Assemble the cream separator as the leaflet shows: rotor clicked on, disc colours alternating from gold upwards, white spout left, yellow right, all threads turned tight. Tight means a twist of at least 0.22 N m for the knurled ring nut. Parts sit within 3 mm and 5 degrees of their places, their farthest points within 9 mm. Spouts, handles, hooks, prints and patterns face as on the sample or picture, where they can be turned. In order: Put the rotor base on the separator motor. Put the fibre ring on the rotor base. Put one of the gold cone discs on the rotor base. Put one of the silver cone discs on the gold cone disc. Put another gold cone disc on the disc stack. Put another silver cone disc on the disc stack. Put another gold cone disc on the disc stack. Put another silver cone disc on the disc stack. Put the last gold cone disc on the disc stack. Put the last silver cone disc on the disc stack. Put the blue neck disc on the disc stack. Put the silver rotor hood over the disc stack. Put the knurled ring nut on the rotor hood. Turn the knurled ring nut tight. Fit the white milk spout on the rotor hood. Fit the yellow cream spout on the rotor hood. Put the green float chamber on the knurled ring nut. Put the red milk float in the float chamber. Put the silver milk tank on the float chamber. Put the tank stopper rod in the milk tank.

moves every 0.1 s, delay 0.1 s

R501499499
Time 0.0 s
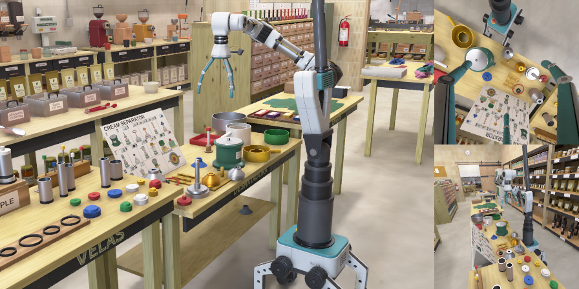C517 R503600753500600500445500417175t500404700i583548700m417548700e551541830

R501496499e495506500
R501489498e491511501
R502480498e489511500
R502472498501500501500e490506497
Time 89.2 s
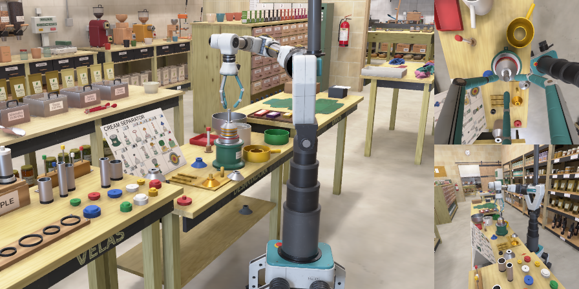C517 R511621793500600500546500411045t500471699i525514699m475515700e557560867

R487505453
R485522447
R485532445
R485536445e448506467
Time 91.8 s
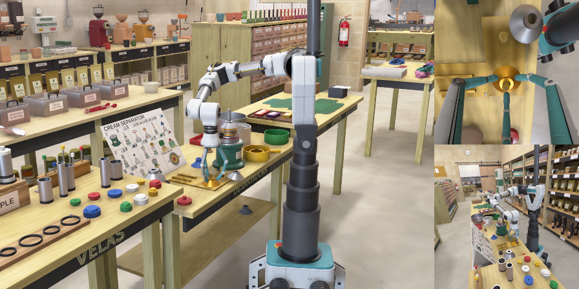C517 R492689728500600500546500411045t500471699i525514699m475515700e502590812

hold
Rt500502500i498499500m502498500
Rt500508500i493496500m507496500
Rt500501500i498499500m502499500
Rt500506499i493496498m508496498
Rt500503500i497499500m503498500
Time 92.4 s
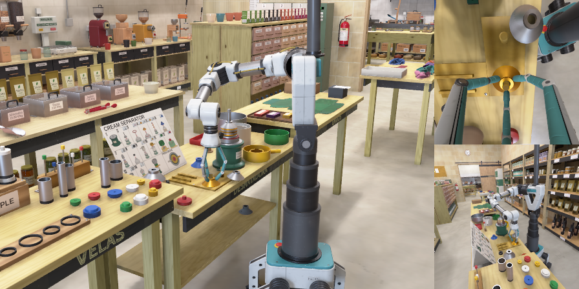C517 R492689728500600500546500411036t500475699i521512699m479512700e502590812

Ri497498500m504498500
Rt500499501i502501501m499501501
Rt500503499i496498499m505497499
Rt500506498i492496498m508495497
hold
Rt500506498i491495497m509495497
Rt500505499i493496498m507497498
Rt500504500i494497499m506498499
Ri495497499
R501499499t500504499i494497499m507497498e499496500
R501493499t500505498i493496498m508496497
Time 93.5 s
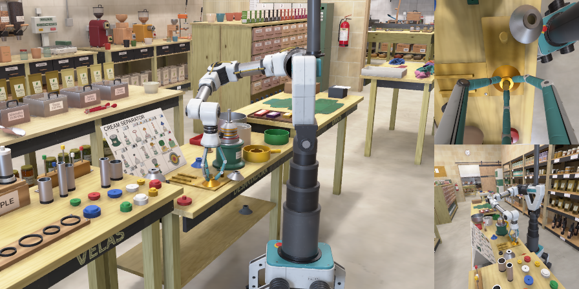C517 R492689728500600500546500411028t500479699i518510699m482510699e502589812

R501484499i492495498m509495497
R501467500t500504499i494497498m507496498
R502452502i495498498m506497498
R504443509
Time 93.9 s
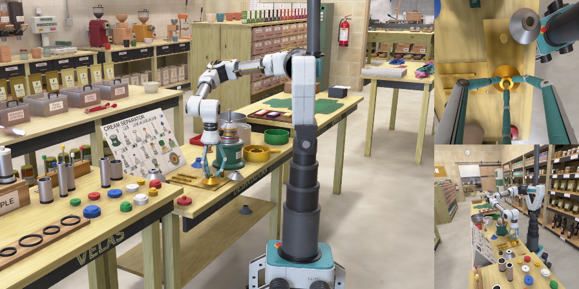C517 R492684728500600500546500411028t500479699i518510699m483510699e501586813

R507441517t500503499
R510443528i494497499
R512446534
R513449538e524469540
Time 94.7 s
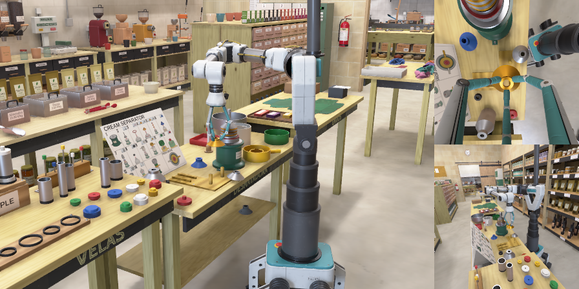C517 R499645749499600499546500411028t500479699i518510699m483510699e515563838

R514451541i492496497m509496497
R514452542t500505499
R515454543m509495497
R515458546
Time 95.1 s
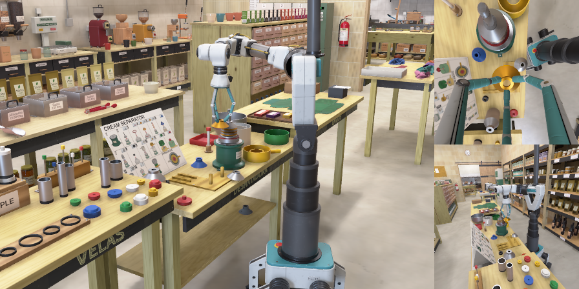C517 R503628764500600499546500411028t500480699i518510699m483510699e529557851

R516462549e554493535
R517472553e558499533
R518485554
R517504548
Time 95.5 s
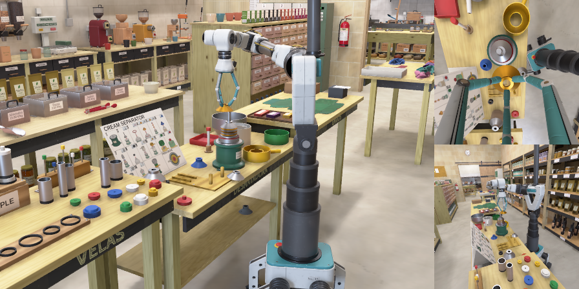C517 R507617780500600499546500411027t500480699i518510699m483510699e543555861

R514518539
R509524524
R504522511
R501514502
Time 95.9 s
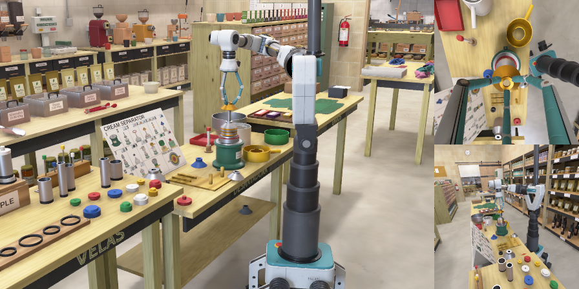C517 R512621795500600499546499411027t500480699i518510699m483510699e560561869

hold
R501501498
Ri491497498m508495497
hold
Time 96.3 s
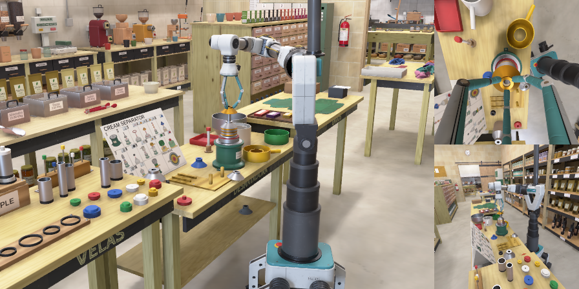C517 R513625796500600500546500411027t500480699i518510699m483510699e561562869

hold
hold
R500500498t500503499i494498498m506497498
R500502498
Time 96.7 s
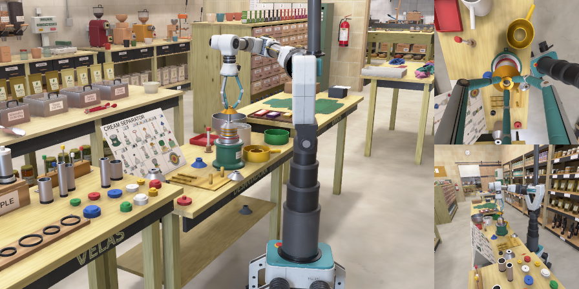C517 R513625796500600500546500411027t500480699i518511699m483510699e561562869

R500507498
R501512499
R501521499
R501529499
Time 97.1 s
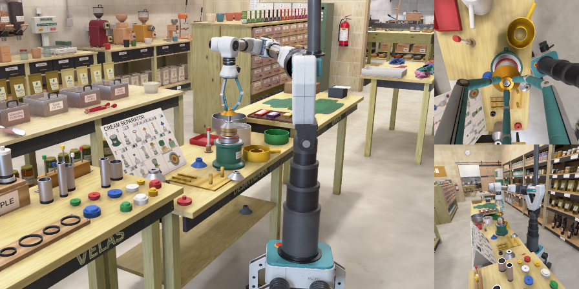C517 R512629796500600500546500411028t500480699i518511699m483510699e561564869

R501532499
R501530499
R501521498
R501512498
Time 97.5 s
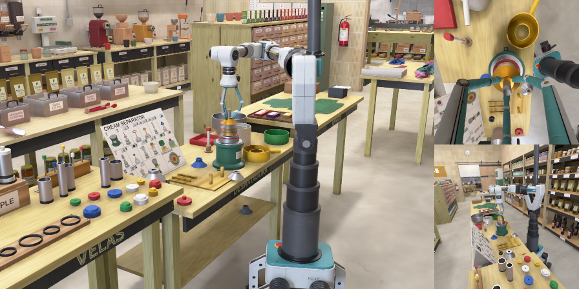C517 R512639796500600500546500411028t500480699i518511699m483510699e561567869

R501505498
R501501499
hold
Ri494497499m508497498
Rt500505499i493496498m510496497
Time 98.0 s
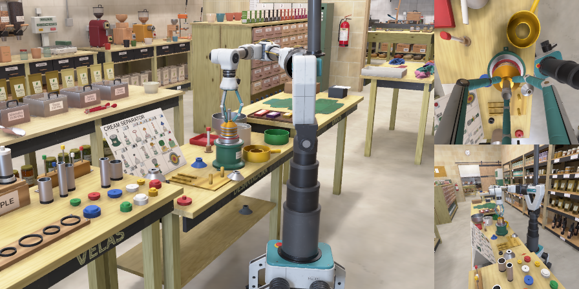C517 R512641796500600500546500411028t500479699i518511699m483510699e561568869

Rt500504499i494497499m508497498
Rt500501500i498499500m502499500
R501498499t500499500i500501500m499500500
R501492499t500498500i501501500m499500500e504495501
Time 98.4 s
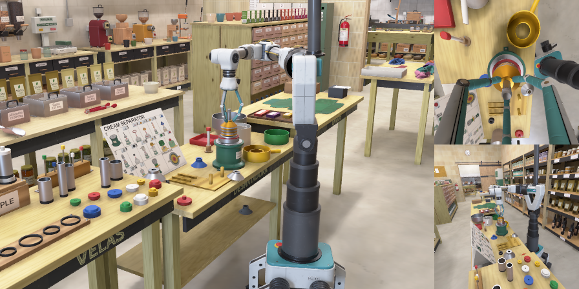C517 R512641796500600500546500411028t500479699i518511699m483510699e561568869

R501482499t500498500i502501500m498501500
R501465499t500497500i502501500m498501500
R501451498t500494500i505503500m494504500
R502444495i505503500
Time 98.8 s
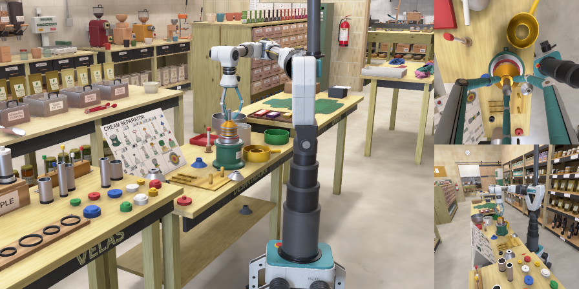C517 R512636796500600500546500411033t500477699i520512699m481511699e561565869

R503448489500500501500t500496500m496503500
R505465478m498501500
R506486468500500502500i501500500
R508511458501500502500e470493489
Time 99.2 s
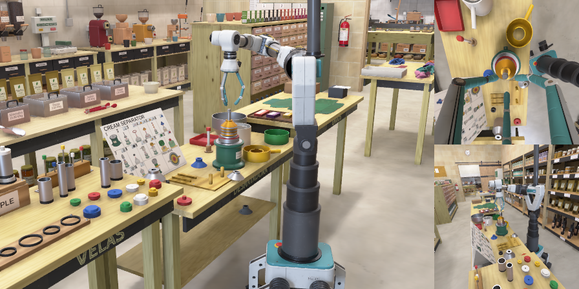C517 R513619793499600500546500411045t500471699i525515699m475515699e558560868

R509528452500500503500e465497485
R510539450500500503500
R511544450
R510547452500500502500
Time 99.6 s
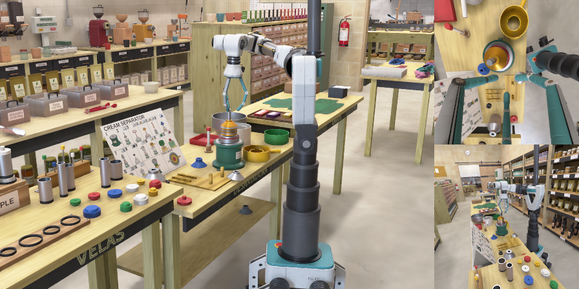C517 R515626778496600500546502411045t500471699i525515699m475515699e544558862

R509549454499500503500
R509551457499500503500e457521469
R508554462499500503500e462526469
R508557467500500503500e465531468
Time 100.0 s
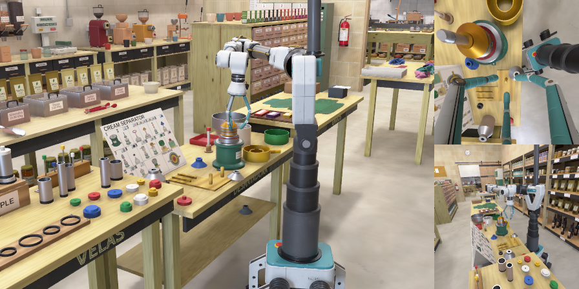C517 R518644762493600500546504411045t500471699i525515699m475515699e526563850

R507560473e473538472
R506562479499500503500e482540477
R504563485499500503500e490541484
R503563491499500503500e497540490
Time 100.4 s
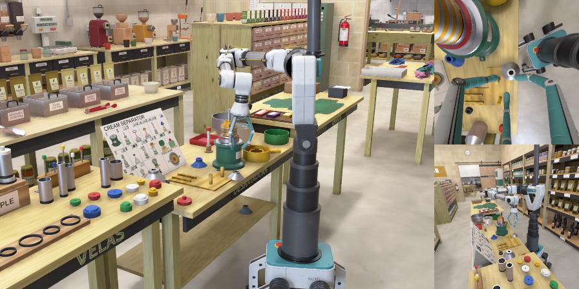C517 R520667752490599500546505411045t500471699i525515699m475515699e513579836

R502559495500500503500e500538492
R502547498e503529496
R502532499500499502500
R501517499
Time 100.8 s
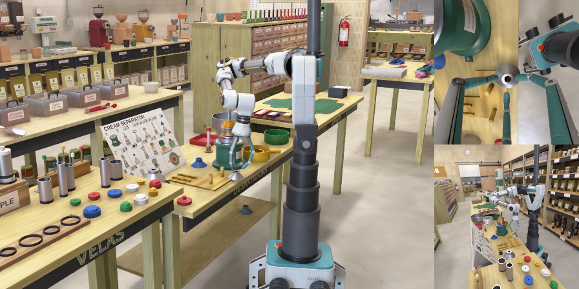C517 R521685750487599500546506411045t500471699i525515699m475515699e513588833

R501507499500500501500
hold
hold
hold
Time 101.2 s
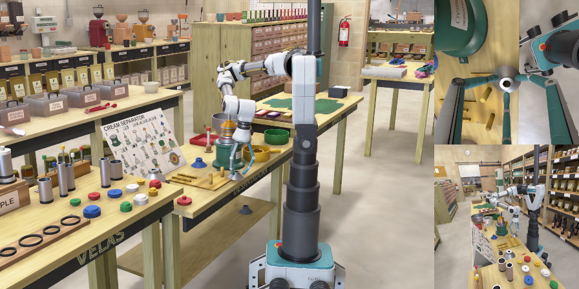C517 R521690750486599500546506411045t500471699i525515699m475515699e513591833

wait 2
Rt500504500i496497500m504497500
Rt500510500i491495500m509495500
Rt500502500i496498499m504498499
Rt500506499i492495498m508495498
Rt500502500i498499500m502498500
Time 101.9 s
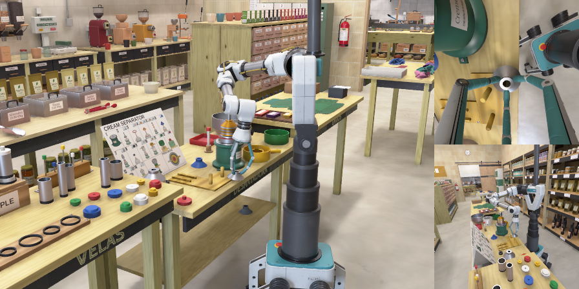C517 R521690750486599500546506411031t500478699i519511699m481511699e513591833

Rt500503501i498499501
Rt500501500i498499500m501500500
Rt500505498i493496497m507496497
Rm508496497
Rt500507499i491495498m509496498
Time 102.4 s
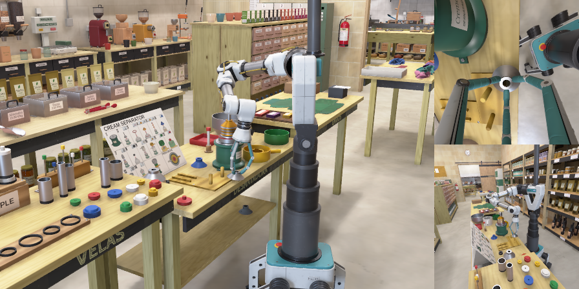C517 R521690750486599500546506411028t500479699i518510699m482510699e513591833

Rt500506499
Ri491495498
hold
hold
R502492499
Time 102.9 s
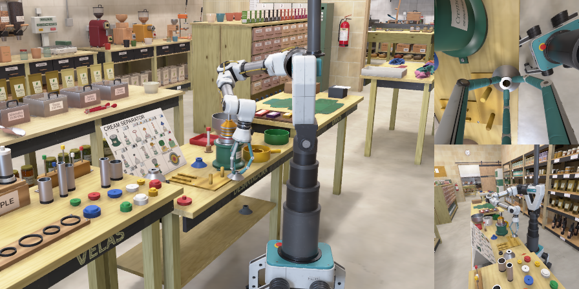C517 R521690750486599500546506411027t500479699i517510699m483509699e513591833

R502481500
R501463505e504476512
R500448511e509464520
R498438517e515455526
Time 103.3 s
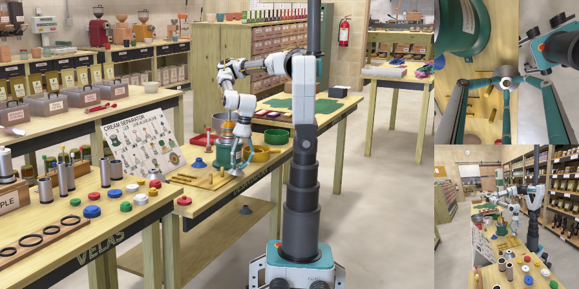C517 R521679752486599500546506411027t500479699i517510699m483510699e514584836

R497434520500500499500e523454532
R496433521500500498500e529455534
R496432522500500497500e534457533
R496432522500500496500e537462531
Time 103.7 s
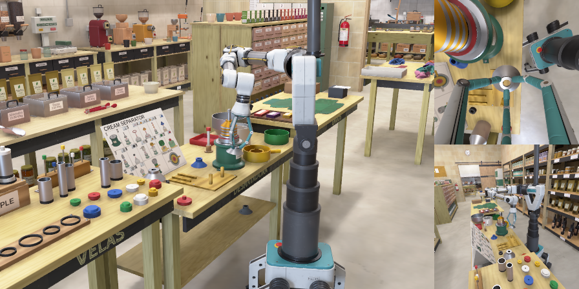C517 R519659759487599500546506411027t500479699i517510699m483510699e519572844

R496433523500500496500m509497497e540466530
R495434525501500496500
R495435527501500497500
R494437531501500497500
